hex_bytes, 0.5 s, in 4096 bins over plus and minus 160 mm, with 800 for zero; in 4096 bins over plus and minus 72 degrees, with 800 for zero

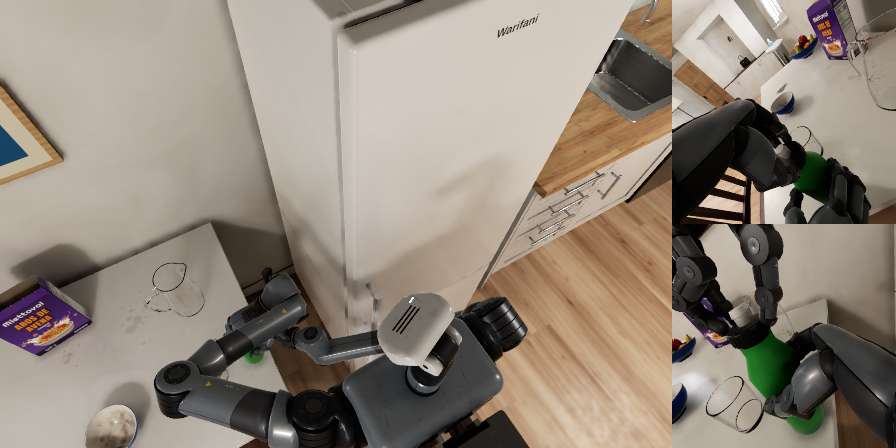R -316 1352 432, -81 46 -37, -42 -1 91, 60, tips 17 10 124, 27 86 125, 6 86 125, -16 82 121. L -317 1252 435, -19 98 -10, 86 21 46, 34, tips 17 -21 123, 26 -69 125, 6 -73 125, -14 -43 56. Camera 2217, -3 84 54, 100 4 0

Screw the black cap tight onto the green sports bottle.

80080080080080080088F7EA7FF8018008008008008008008008008007FF8007EF80080080093B7EC90382F80876181B800722843800800800
